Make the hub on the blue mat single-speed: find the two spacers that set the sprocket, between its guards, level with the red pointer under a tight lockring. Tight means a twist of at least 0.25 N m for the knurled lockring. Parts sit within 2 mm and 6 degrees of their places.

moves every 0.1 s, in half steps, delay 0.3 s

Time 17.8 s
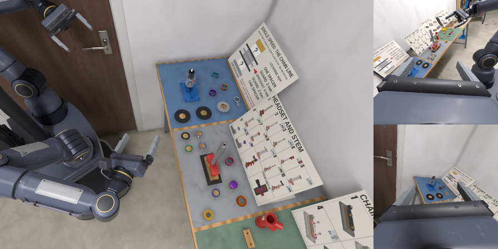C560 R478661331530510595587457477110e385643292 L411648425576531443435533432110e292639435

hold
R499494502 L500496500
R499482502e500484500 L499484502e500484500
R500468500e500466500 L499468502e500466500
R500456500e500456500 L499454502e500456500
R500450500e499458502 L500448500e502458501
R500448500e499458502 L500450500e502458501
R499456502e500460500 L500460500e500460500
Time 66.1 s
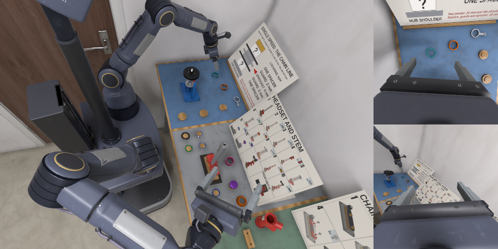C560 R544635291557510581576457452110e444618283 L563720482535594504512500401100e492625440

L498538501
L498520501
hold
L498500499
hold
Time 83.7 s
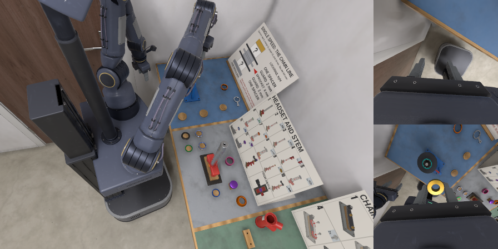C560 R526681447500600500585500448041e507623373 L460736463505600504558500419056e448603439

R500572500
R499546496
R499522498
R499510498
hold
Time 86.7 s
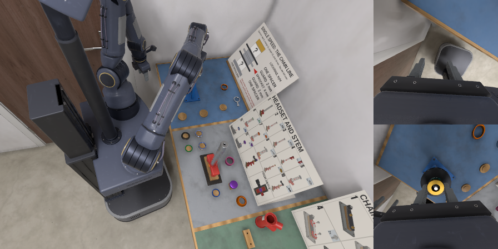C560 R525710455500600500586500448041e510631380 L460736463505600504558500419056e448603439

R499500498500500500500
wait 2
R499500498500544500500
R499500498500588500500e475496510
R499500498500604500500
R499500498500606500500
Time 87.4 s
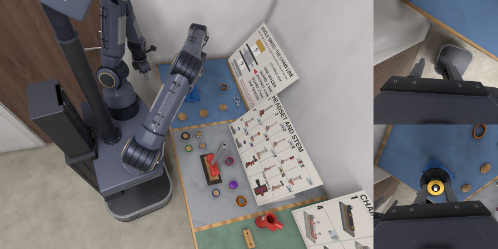C560 R525711455500600500578500437041e510631381 L460736463505600504558500419056e448603439

R501500498500604500500
R501500498500604500500
R501500498500604500500
R499500498500604500500e472498513
R499500496500604500500
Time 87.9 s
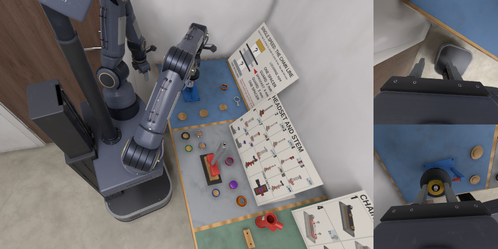C560 R525711455500600500499500400041e504630383 L460736463505600504558500419056e448603438

R499500496500604500500
R499500496500606500500
R499500496500606500500
R499500496498604499500
R499500496498604499500e471508515
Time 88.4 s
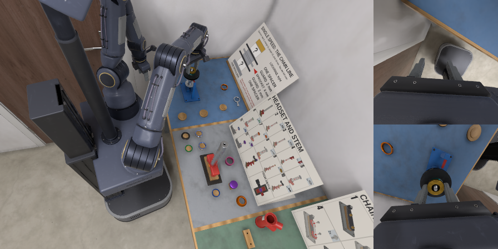C560 R525711455500600500415500447041e497629385 L460736463505600504558500419056e448603439

R499500496500604500500
R497500495500606500500
R497500495500604500500
R497500495500604500500
R497500495500606500500e473514516
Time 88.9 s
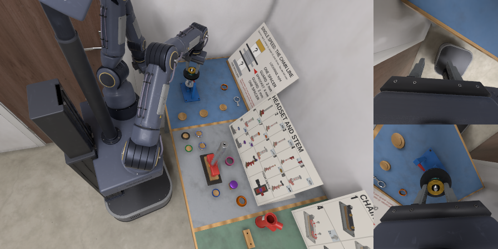C560 R526711455500600500414500552041e489630389 L460736463505600504558500419056e448603439

R497500495500606500500
R497500497500604500500
R497500497499604502500
R497500497500604500500
R497500497500604500500e478516515
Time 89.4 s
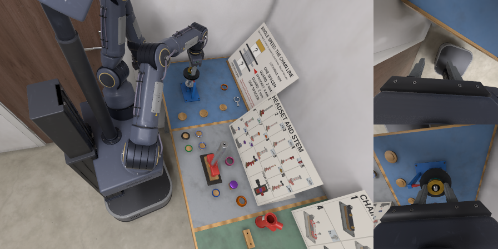C560 R526711455500600500497500600041e483633392 L460736463505600504558500419056e448603438

R497500497500604500500
R497500497500606500500
R497500497500606500500
R496500499500604500500
R498500499500604500500e482520512
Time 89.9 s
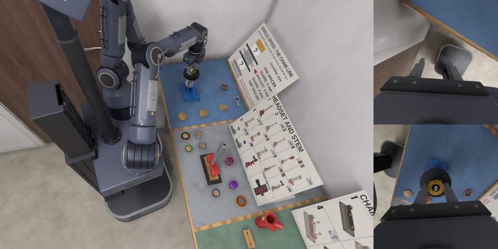C560 R526711455500600500583500555041e477637395 L460736463505600504558500419056e448603439

R498500499500596500500
R498500499500562500500
hold
hold
hold
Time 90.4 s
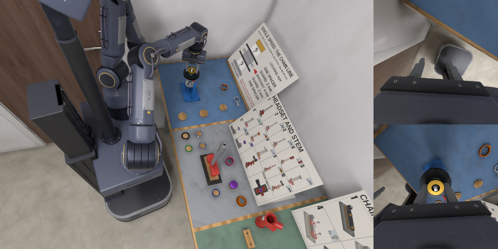C560 R525711455500600499596500474041e474641397 L460736463505600504558500419056e448603439

R499500498502496501511
R499500498502488501500
R498500499500452500500
R498500499500414500500
R501498496500400500500e513488491
R501498496502398501500
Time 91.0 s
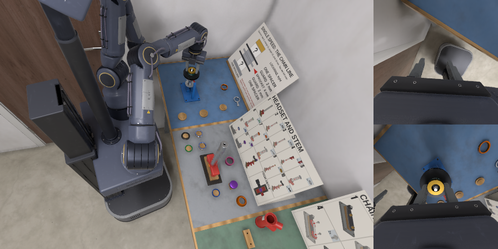C560 R525711455500600500598500481046e474640397 L460736463505600504558500419056e448603439

R499498498502396501500
R499496498500398500500
R499498498500394500500e517492492
R499498498500394500500
R499498496500398500500
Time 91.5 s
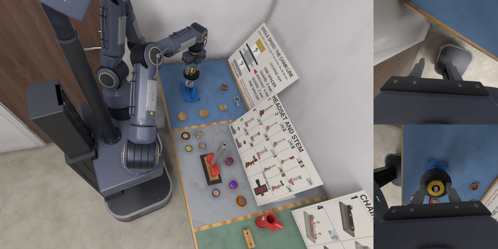C560 R525712455500600500572500569052e479636394 L460736463505600504558500419056e448603439

R501498498500396500500
R501498498500396500500
R499498498500398500500
R499498498500398500500e517492492
R499498498500396500500
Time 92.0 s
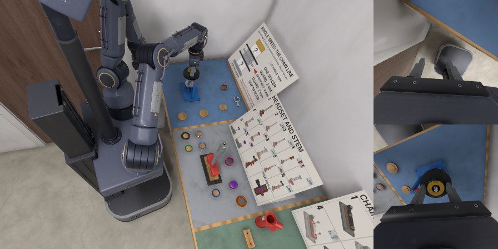C560 R525712455500600500480500598052e485633391 L460736463505600504558500419056e448603438

R499498498500396500500
R501498498500396500500
R499498498500396500500
R499498498500396500500e519498491
R499498496500398500500
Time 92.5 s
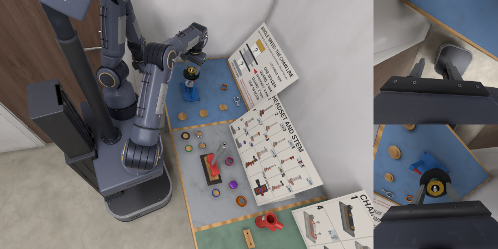C560 R525712455500600500407500538052e491630388 L460736463505600504558500419056e448603439

R499498498500396500500
R499498498500398500500
R499500498500396500500
R499500498500396500500
R499498498500398500500e519502492
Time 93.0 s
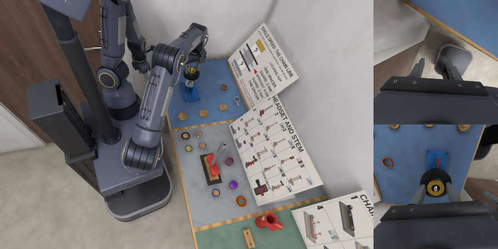C560 R525711455500600500418500443052e498630385 L460736463505600504558500419056e448603439

R499498498502398501500
R499498498502396501500
R501498496500398500500
R499498498500394500500
R499498498500396500500e520506495
